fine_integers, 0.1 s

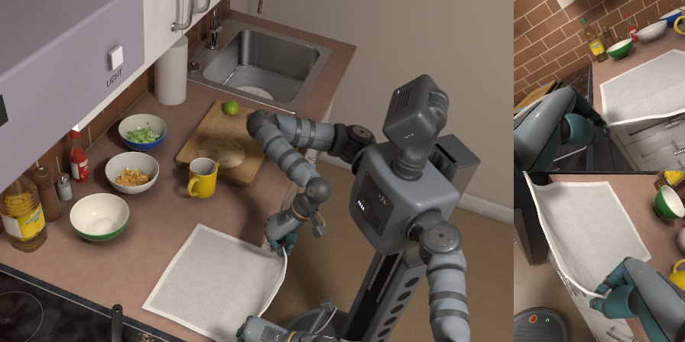R 332 -29 54, -24 8 -97, 92 -31 -25, 0, tips 15 39 125, 16 53 126, 6 45 63, -10 43 56, -22 42 51. L 519 157 54, 13 -40 -91, -71 60 -37, 0, tips 16 -38 126, 16 -53 126, 6 -45 63, -10 -43 56, -22 -42 51. Camera 868 664 1116, -38 -63 -68, -90 41 12
33250,-2858,5427,-23727,-17106,2176,0,1503,3898,12548,1632,5300,12604,632,4469,6291,-986,4307,5598,-2175,4213,5080,51942,15742,5406,12106,-27771,6650,0,1610,-3799,12625,1636,-5281,12593,622,-4467,6286,-1013,-4324,5568,-2185,-4197,5080

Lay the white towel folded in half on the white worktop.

34710,-4408,7283,-24220,-16696,1748,9,1690,6128,11704,2053,3155,11650,633,4471,6282,-999,4331,5592,-2114,4150,5137,53279,14207,7297,12197,-28133,5927,0,1731,-6251,11729,2023,-3269,11808,622,-4447,6346,-1027,-4354,5547,-2146,-4195,5079
